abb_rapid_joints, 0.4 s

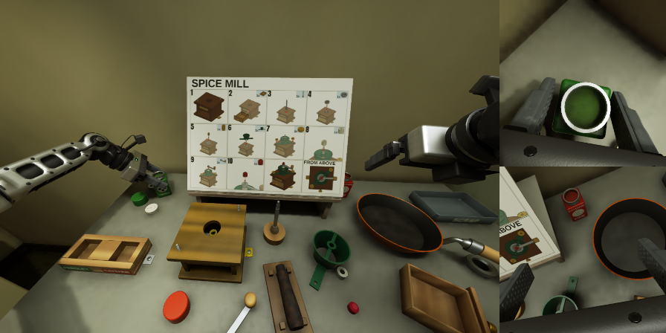R joints 100 72 -75 134 -107 92 68, 418 -273 1071, 61 -9 -78, -15 -99 0, 110. L joints 65 59 -67 65 -66 67 -66, 557 356 884, 31 -55 -77, -87 -48 0, 57. Torso joints 377. Base. Camera 127 8 1266, 81 7 -58, 9 -100 0
T_ROB_R: MoveAbsJ [99.5,71.9,-74.6,134.4,-106.8,92.0,68.4], vmax, fine, tool0;
T_ROB_R: g_MoveTo 110.0;
T_ROB_L: MoveAbsJ [65.4,59.4,-66.8,64.8,-66.2,67.1,-66.3], vmax, fine, tool0;
T_ROB_L: g_MoveTo 57.2;
Set_torso [376.5];
Set_base [0.0,0.0,0.0];

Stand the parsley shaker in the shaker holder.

T_ROB_R: MoveAbsJ [99.5,71.9,-74.6,134.4,-106.8,92.0,68.5], vmax, fine, tool0;
T_ROB_L: MoveAbsJ [63.9,58.2,-67.0,63.5,-66.1,65.6,-67.7], vmax, fine, tool0;
Set_base [-0.2,0.0,0.0];
